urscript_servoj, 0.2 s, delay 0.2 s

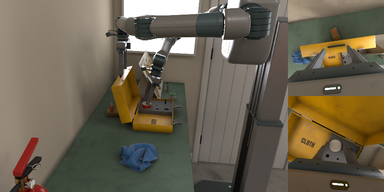R joints 63 42 -103 114 43 -65 67, 521 -179 83, 25 8 -97, 32 -95 0, 62. L joints 85 -3 -92 64 -94 86 -112, 659 -115 291, 0 0 -100, 0 -100 0, 92. Torso joints 904. Base. Camera 380 1325 738, 10 -92 -38, -99 -12 3
servoj([1.1038, 0.7318, -1.8015, 1.9922, 0.7433, -1.1375, 1.1712]) # right
rq_move(131) # right
servoj([1.4807, -0.0512, -1.6098, 1.1215, -1.6372, 1.5005, -1.9612]) # left
rq_move(72) # left
set_torso([0.904])
set_base([0.000, 0.000, 0.0000])

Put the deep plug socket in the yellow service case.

servoj([1.1595, 0.9333, -1.8147, 2.1864, 0.8086, -1.1808, 1.1846]) # right
rq_move(137) # right
servoj([1.5189, 0.1756, -1.5958, 1.3643, -1.6171, 1.5281, -1.9997]) # left
rq_move(106) # left
set_base([0.000, 0.000, -0.0002])
